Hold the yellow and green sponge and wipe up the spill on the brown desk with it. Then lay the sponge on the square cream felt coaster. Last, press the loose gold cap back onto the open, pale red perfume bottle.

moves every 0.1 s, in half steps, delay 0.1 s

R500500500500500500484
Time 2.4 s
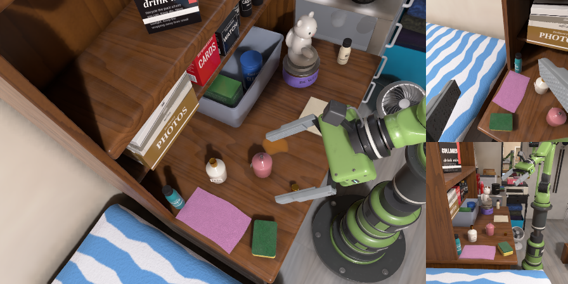C560 R502627305413550499495493600104

R498512499504496498500
R497532498509488492500
R494554498516480487500
R492568497518474484500
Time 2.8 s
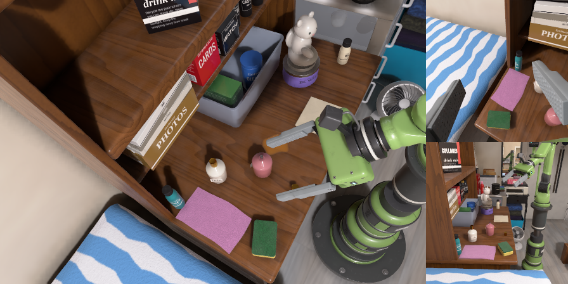C560 R502631305415552497490489599088

R492576494519472482500
R492580494518470481500
R492582494516468480500
R494582495513468480500
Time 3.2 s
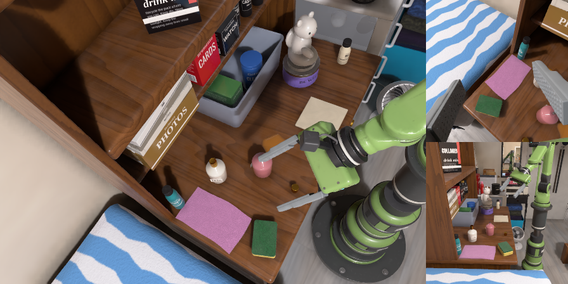C560 R500645303423563489470480593088

R495582493511468480500
R495584493508466481500
R495584493505466481500
R495584493502464481500
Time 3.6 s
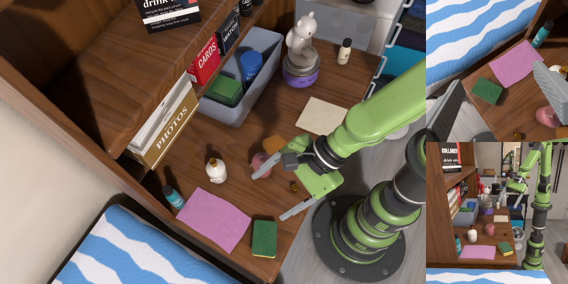C560 R499661302436574478447479582088

R493584492501464483500
R493584492498464483500
R493584492494464485500
R495582493492464488500
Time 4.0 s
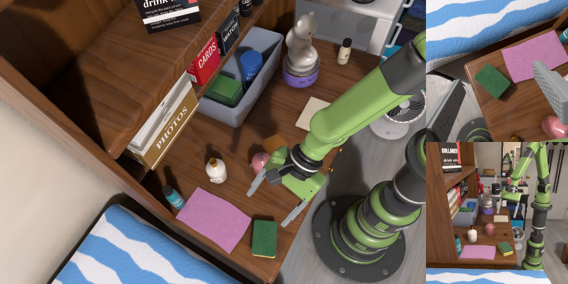C560 R498677301452580464427487567088

R496580492490464490500
R495578491487464490500
R495576491485464493500
R493576492484464498500
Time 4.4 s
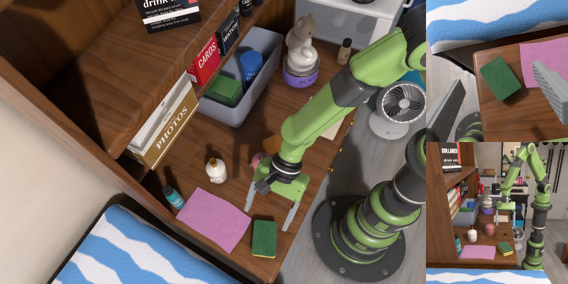C560 R497693299469580448412497548088

R493574492482464501500
R493572492480466502500
R495562493483470505500
R497550495486476504500
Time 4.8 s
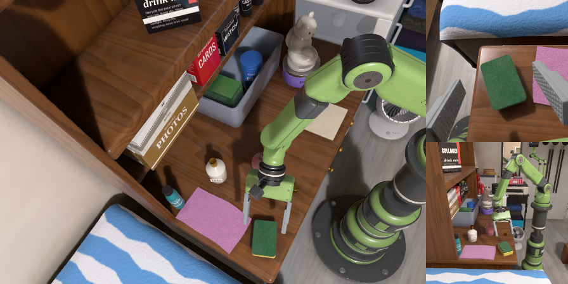C560 R496707297483572433403501525088

R497534498492482504500
R498516499496492502500
hold
R500500500
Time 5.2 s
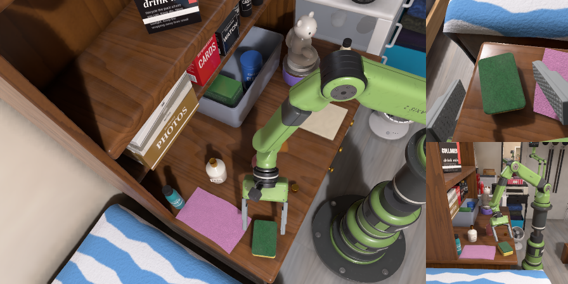C560 R495713297489568428401500515088

hold
R500504497
R500518487
R500536477
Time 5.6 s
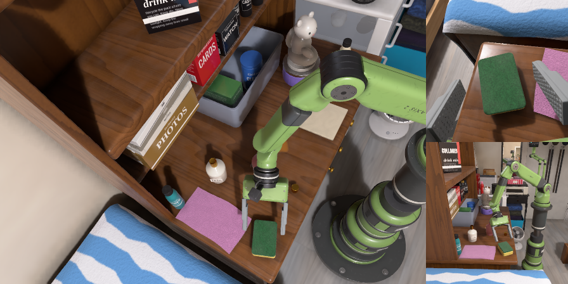C560 R495714296488568428401500516088

R500552474
R499558479
R499554489
R499544494
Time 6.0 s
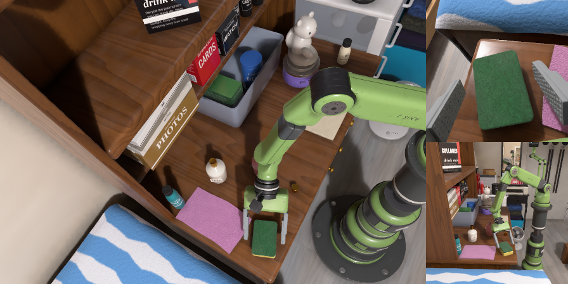C560 R495723292489568428401500516088

R500524500
hold
R500500500
R500500500500500500460
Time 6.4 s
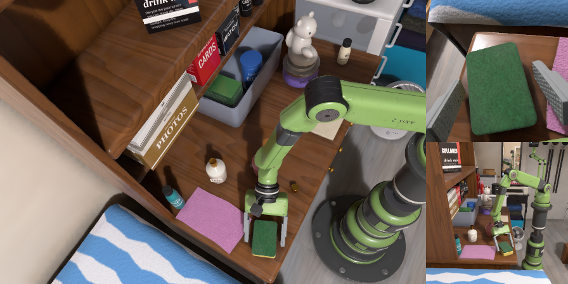C560 R495728292488568428401500516088

R501500498500500500460
R500500500500500500460
R500500500500500500469
hold
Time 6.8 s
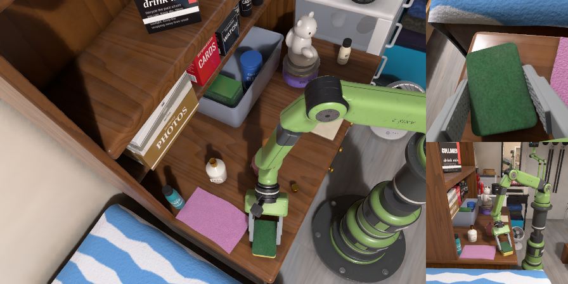C560 R495728292488568428401500516057

hold
hold
hold
R500500500500500500497
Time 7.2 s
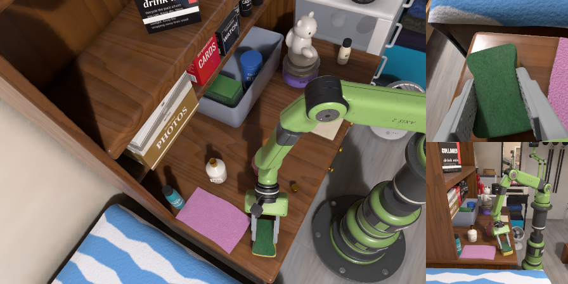C560 R495728292488568428401500516047

hold
hold
R506470505
R513440513500502500500
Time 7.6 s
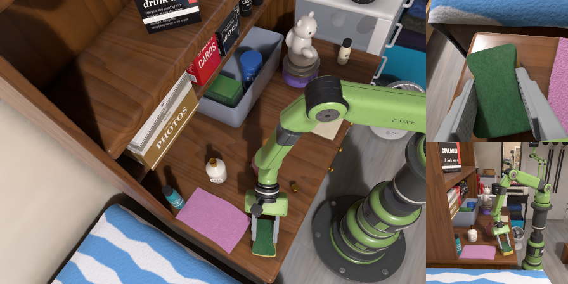C560 R495728292488568428401500516046

R534426532500508500500
R554438551500514500500
R569462568500520500500
R576484578500522500500
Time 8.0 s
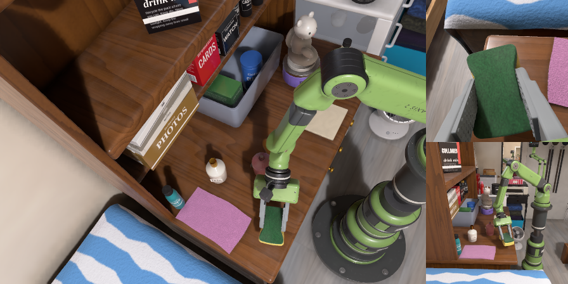C560 R502715299483568429402499522046

R575498585498522499500
R570500592498524499500
R561500597500526500500
R550502604501528498500
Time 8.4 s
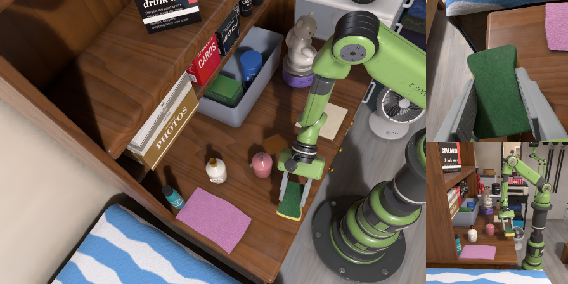C560 R516714316472568432407500538046

R534502611501528498500
R519502617500530500500
R499504620500532500500
R485512616500532500500
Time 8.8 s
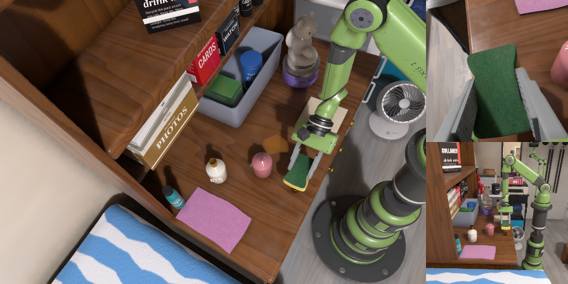C560 R522714337459568439417500555046

R482528590501524498500
R487540561501516498500
R493534528
hold
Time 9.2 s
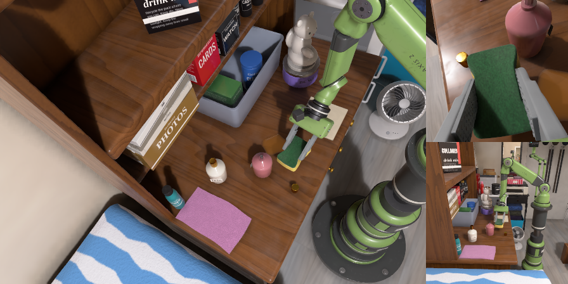C560 R520719353451568445425500567046

hold
hold
R500518500
R500538500
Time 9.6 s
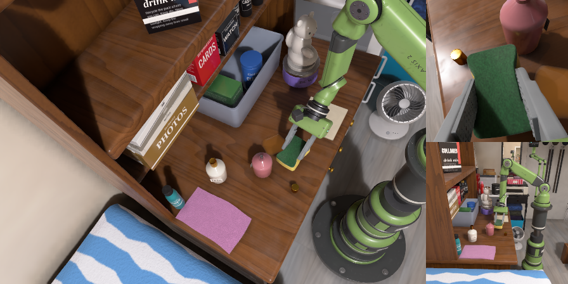C560 R519720353451568446426500567046

R500548500
R498540503
R485524516
R470510528
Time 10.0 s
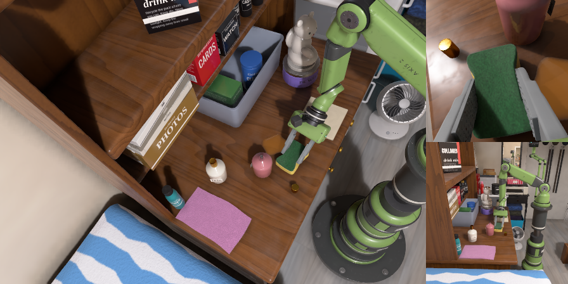C560 R519728354451568445426500567046

R460504537
R457502538
R459502539
R457500538
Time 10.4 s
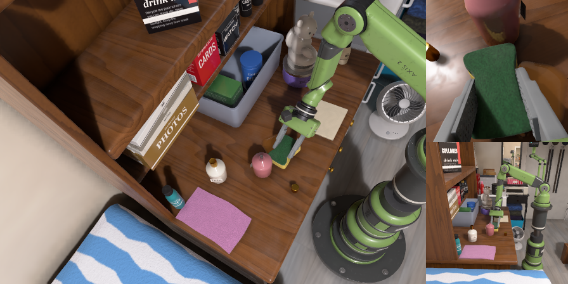C560 R513729359452568445425500567046

R457500538
R457502538
R459502539
R462502539
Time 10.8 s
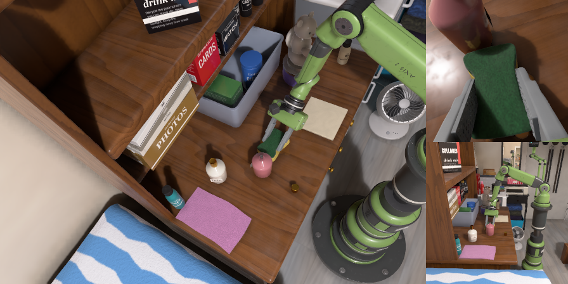C560 R505729367452568445425501567046

R477500533
R498502519
R521502496
R536502477
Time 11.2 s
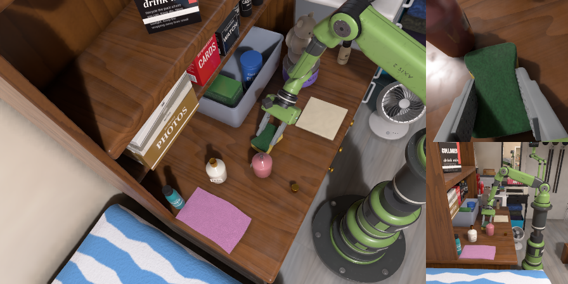C560 R501729372451568445425500567046

R546500465
R548502459
R546502458
R544502461
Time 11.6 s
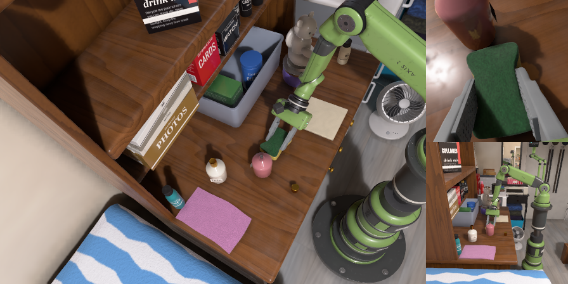C560 R509729366451568446426500567046

R536502477
R522502497
R498502519
R475502531
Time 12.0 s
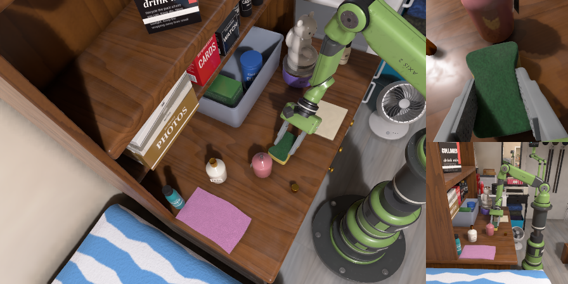C560 R515729363451568446426500567046

R460502540
R454500542
R454500542
R459498539
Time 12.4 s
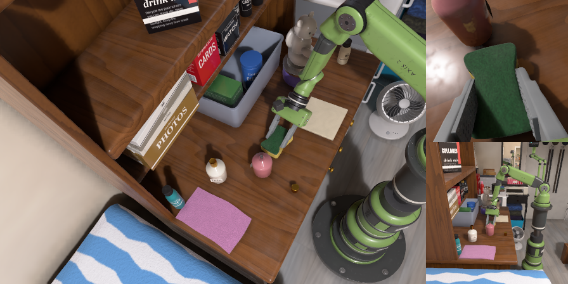C560 R509729369451568445426500567046

R482478526502502501500
R511456509502506501500
R551450497502510501500
R580464492500514500500
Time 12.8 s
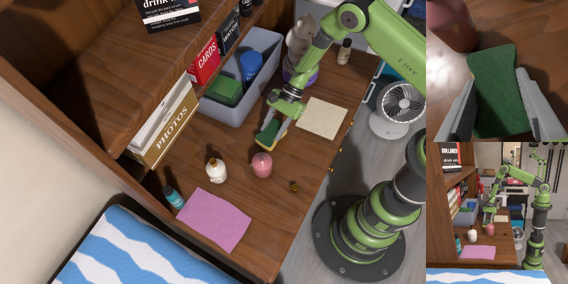C560 R506723374450568447427500568046

R597482493500516500500
R596492495500518500500
R565498495
hold
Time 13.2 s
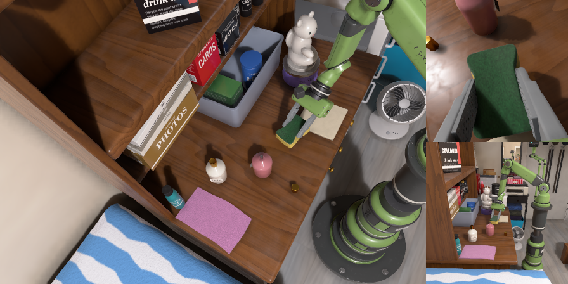C560 R523720373444568453435499576046

R503500500498500499500
R500500500
hold
R513500510500504500500
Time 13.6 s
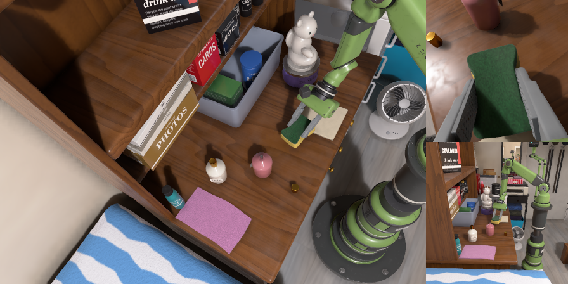C560 R525720372444568453436500577046

R534500527500514500500
R557500548500524500500
R574500561500530500500
R577502564500530500500
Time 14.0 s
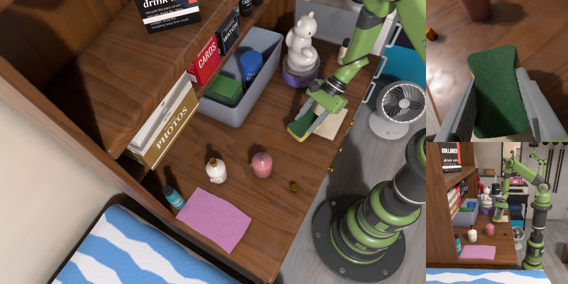C560 R532720378439568459444500583046

R575508560500530500500
R558520546500522500500
R534534527500514500500
R513534513
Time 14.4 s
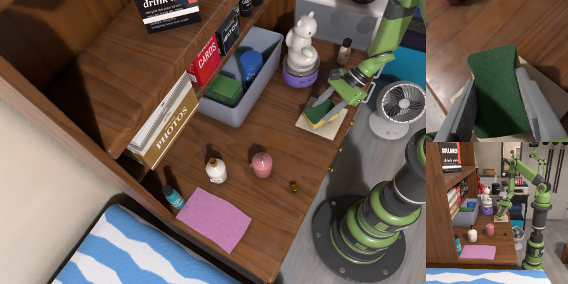C560 R545721388433568470459500591046

hold
R502506501
R500502500501500498500
hold
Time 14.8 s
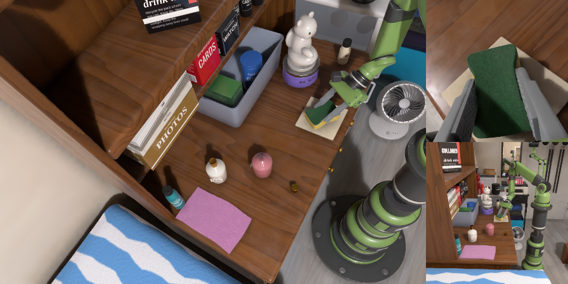C560 R546726390432568471461500592046

R500500500
R500500500500500500536
hold
hold
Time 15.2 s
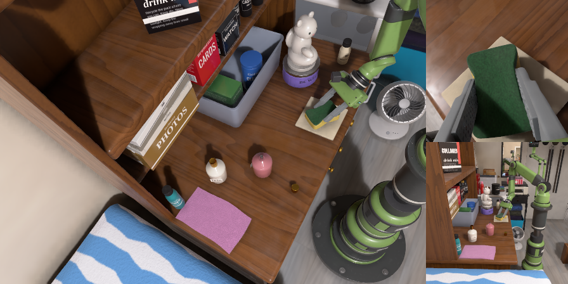C560 R546726390433568472461500592047

hold
hold
hold
R500494500
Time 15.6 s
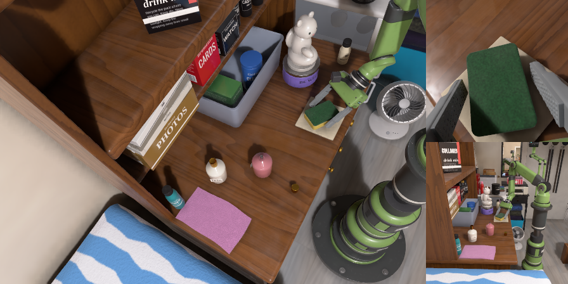C560 R546726390433568472461500592082

R498468499
R493440492500498500466
R475420477500490500500
R456422460499482502500
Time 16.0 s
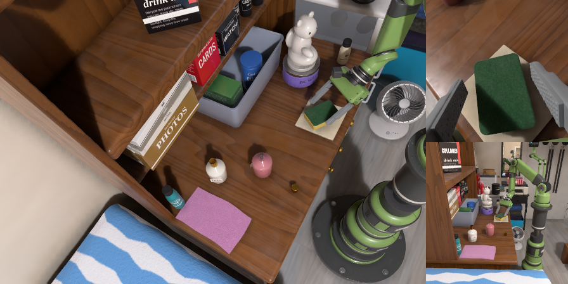C560 R546718389433568471460499592082

R435448438499472502500
R425482420498468503500
R424504409498464503500
R432512402498464503500
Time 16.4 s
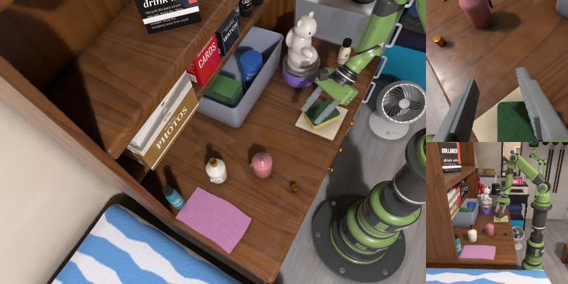C560 R533710377439568459444500583048

R443512396498462503500
R452514390498462503500
R463514386498460503500
R471514382499462502500
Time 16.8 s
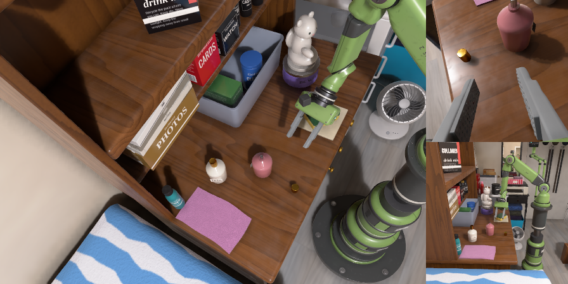C560 R522712356450566444425500566048

R479512381497462500500
R487512382497464500500
R493510400498468503500
R497508421498476503500
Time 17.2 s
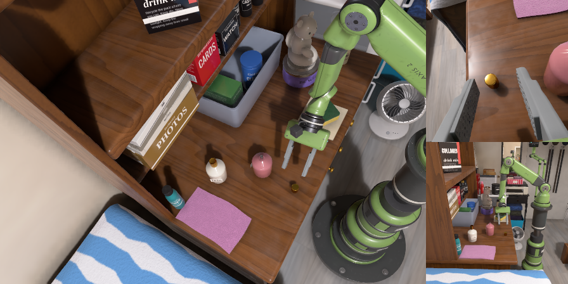C560 R519715334466565432411500545048

R499504453499486502500
hold
hold
hold
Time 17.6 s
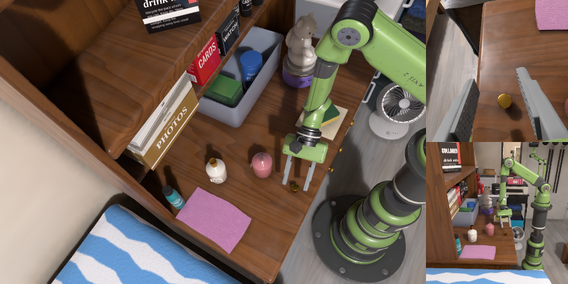C560 R518715325471565429407500537048

R502522501
R503544502
R503560502
R500558503
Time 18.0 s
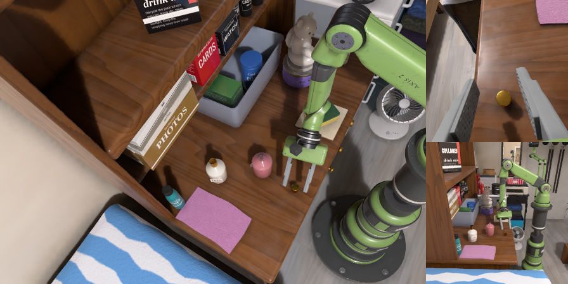C560 R519720325471564429407500538048

R500552500
R500542500
R500524500
hold
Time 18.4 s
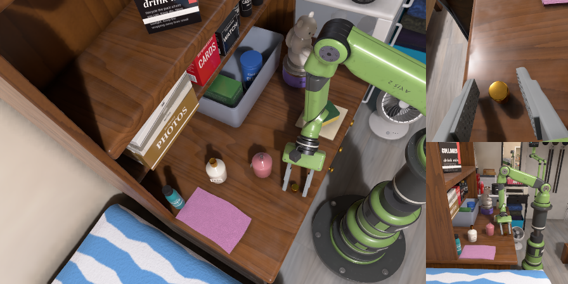C560 R519730326471564429407500538048

hold
R502500501500500500460
R502500501500500500460
R500500500500500500460
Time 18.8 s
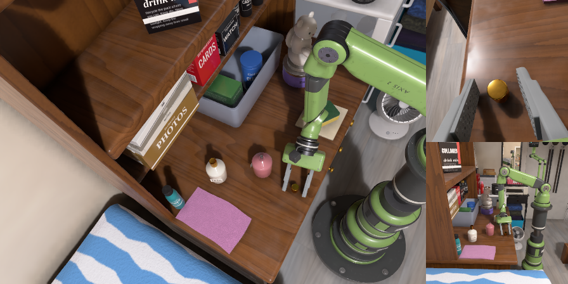C560 R519730326471564429407500538046

R500500500500500500460
hold
R500500500
hold
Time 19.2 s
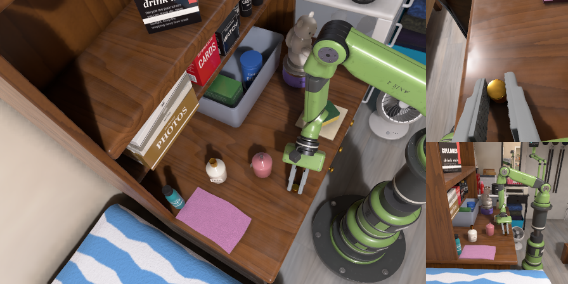C560 R519730326471564429407500538020

hold
R496468502500502500500
R492436507500508500500
R479408517500516500500
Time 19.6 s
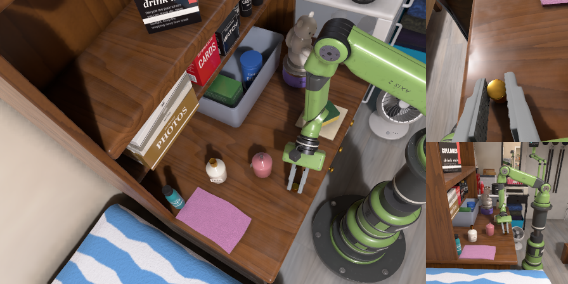C560 R518727326470564430408500539020

R467402525498526499500
R457400532498534499500
R455408534500536500500
R458424530499534502500
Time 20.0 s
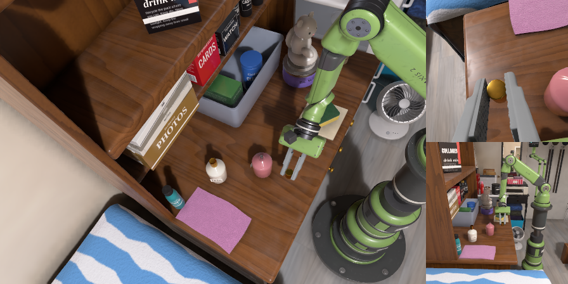C560 R512708331458565436416500555020

R467442525499526502500
R479466517499516502500
hold
R497498500500502500500
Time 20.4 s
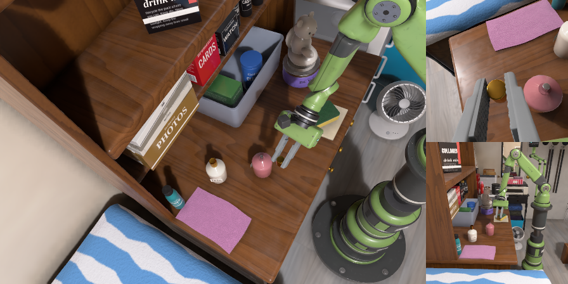C560 R507698335449564443426500567020

hold
hold
R480504515
R461506533
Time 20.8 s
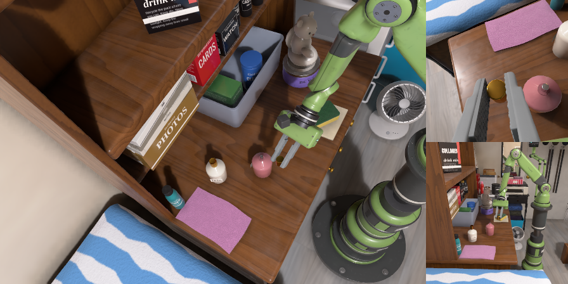C560 R506698335449564443426500567020

R445508546
R444510545
R458518533
R478528518
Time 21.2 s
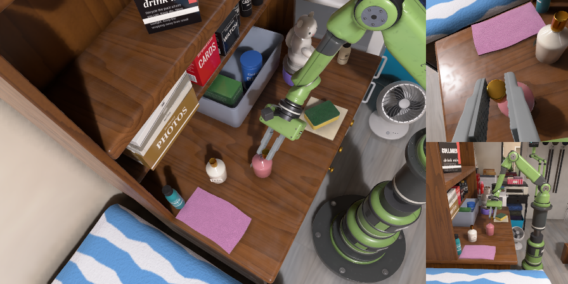C560 R496700343449564443426500567020

R495530506
R499526502
R500522500
R500522500
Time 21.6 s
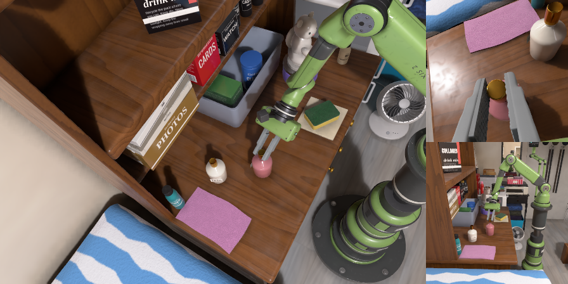C560 R495705345449564443426500567020

R500520500
R500516500
R501514498
R501516498
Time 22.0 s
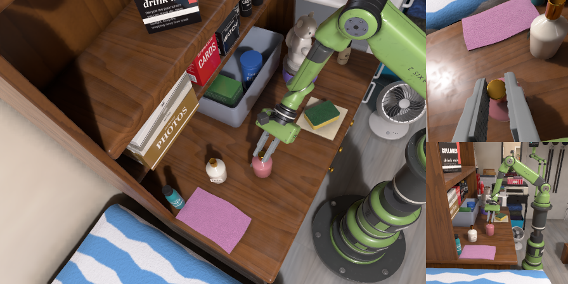C560 R495708345448564443426500567020

hold
R503514500
R501506498
R501500498
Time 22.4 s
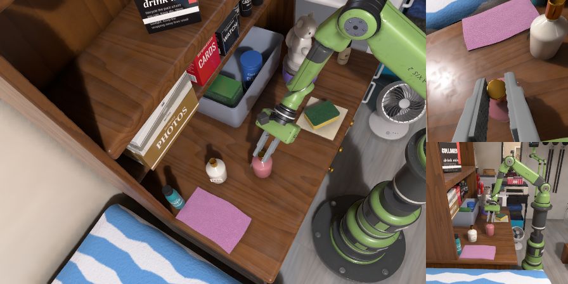C560 R495708345448564443426499567020

R501492498
R503486500
R500486500
hold
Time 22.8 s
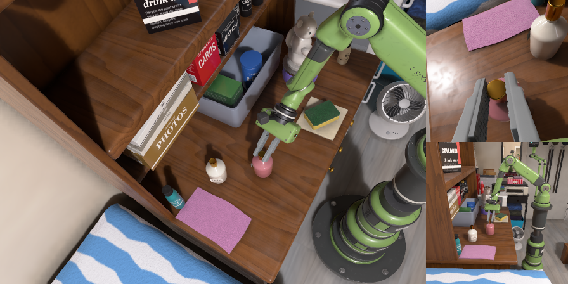C560 R495707345449565443426500567020

hold
hold
R500506500
R500510500
